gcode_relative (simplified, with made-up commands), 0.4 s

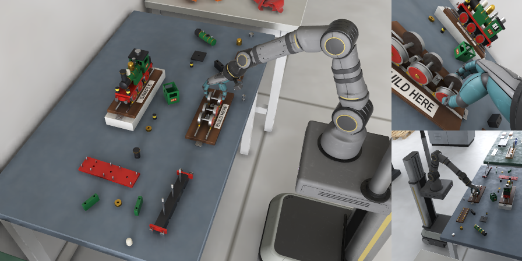R 528 -70 53, 0 0 -100, 100 -1 0, 47, tips 13 10 105, 20 69 105, 5 69 105. Base. Camera 254 996 1061, 21 -64 -74, -95 -30 -1

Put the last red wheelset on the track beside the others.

G91 G1 X0.0 Y-0.7 Z0.8 A0.0 B0.0 C0.0 S52.3
M100 (thumb) -0.2 -9.3 0.5
M100 (index) 0.4 7.2 0.5
M100 (middle) 0.0 6.7 0.6
